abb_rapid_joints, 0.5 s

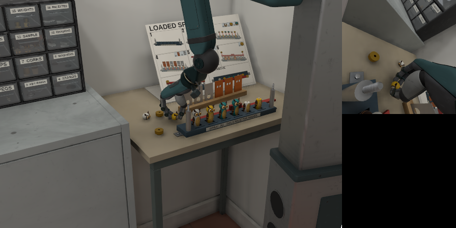R joints -39 90 103 -53 -20, 378 257 25, 18 -12 -98, 58 82 0, 18, tips 15 28 124, 23 61 125, 6 62 124. Torso joints 942. Base. Camera -722 516 551, 89 -20 -42, -23 -97 -2
MoveAbsJ [-38.5,90.5,103.3,-52.8,-20.4], vmax, fine, tool0;
g_MoveTo 17.6;
Set_thumb [15.5,28.4,123.8];
Set_index [23.5,60.5,125.3];
Set_middle [5.8,61.5,124.3];
Set_torso [941.8];
Set_base [0.0,0.0,0.0];

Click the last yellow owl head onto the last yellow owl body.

MoveAbsJ [-27.5,86.8,116.1,-62.2,-22.6], vmax, fine, tool0;
g_MoveTo 2.6;
Set_thumb [15.5,45.4,119.9];
Set_index [21.9,50.9,122.1];
Set_middle [5.5,55.1,121.5];
